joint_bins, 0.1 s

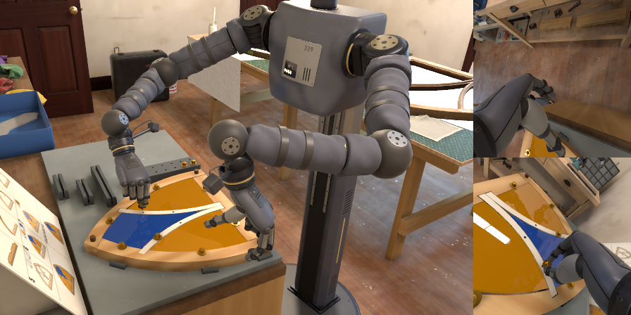R joints 58 34 -71 72 98 -58 -59, 572 -119 82, 0 3 -100, 12 99 3, 1, tips 15 35 124, 16 57 125, 7 45 63, -10 43 56, -22 41 51. L joints 67 38 -61 78 62 -115 154, 585 289 201, 18 -29 -94, 49 -80 34, 84, tips 3 26 115, 21 -73 126, 2 -74 126, -10 -40 67, -22 -39 60. Torso joints 829. Base. Camera 1041 787 761, -59 -66 -47, -76 65 3

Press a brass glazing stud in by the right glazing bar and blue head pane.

128 128 128 128 128 128 128 0 128 128 128 128 128 128 128 128 128 128 128 128 128 128 128 128 128 128 128 128 128 128 222 128 128 128 128 128 128 128 128 128 128 128 128 128 128 128 128 128 128 128
